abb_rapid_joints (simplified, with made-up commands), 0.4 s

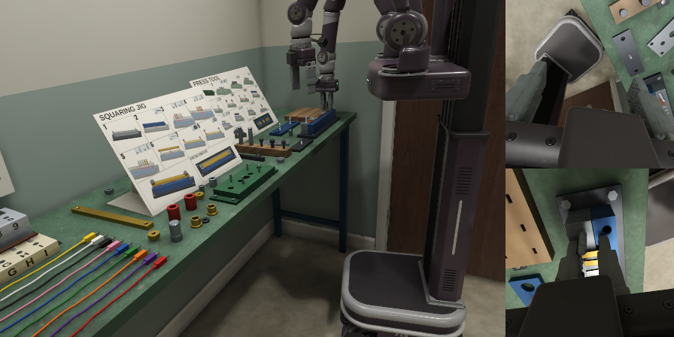R joints 32 25 48 98 -1 9 73, 321 -350 887, 0 0 -100, -97 25 0, 21. L joints -11 10 16 123 1 32 47, 353 130 1062, -1 0 -100, 59 -81 0, 94. Torso joints 790. Base. Camera 168 1292 1263, 29 -88 -37, -96 -28 -8
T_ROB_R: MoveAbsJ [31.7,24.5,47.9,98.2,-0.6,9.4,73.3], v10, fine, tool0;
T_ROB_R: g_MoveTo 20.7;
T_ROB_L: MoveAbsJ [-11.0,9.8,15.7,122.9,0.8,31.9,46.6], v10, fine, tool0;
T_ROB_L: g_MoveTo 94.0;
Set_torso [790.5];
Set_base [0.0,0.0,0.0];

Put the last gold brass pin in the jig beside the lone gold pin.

T_ROB_R: MoveAbsJ [31.5,24.6,47.9,98.1,-0.7,9.3,73.5], v10, fine, tool0;
T_ROB_R: g_MoveTo 30.7;
T_ROB_L: MoveAbsJ [-11.0,9.9,15.7,122.8,0.7,31.9,46.6], v10, fine, tool0;
